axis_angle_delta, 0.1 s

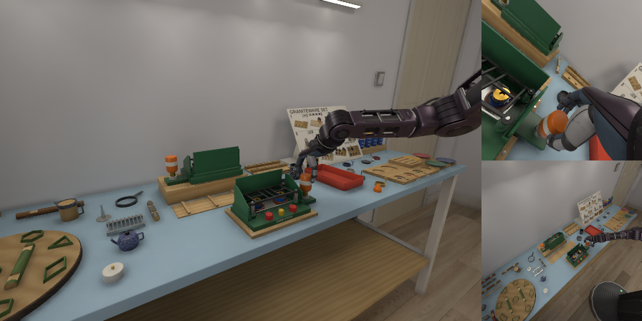R 510 -297 87, 0 0 -100, 87 -49 0, 42, tips 13 12 104, 20 66 105, 6 66 105, -8 34 52, -18 33 46. Base. Camera 271 390 355, 56 -77 -29, -81 -58 -1

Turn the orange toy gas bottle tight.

position: -0.1 0.0 0.0; rotation: 0.00 0.01 1.00 31.4; gripper: 4.2; thumb: -0.1 0.0 0.0; index: 0.0 0.0 0.0; middle: 0.0 0.1 0.0; ring: 0.0 0.0 0.2; little: 0.0 0.0 0.3
base: 0.0 0.0 0.0
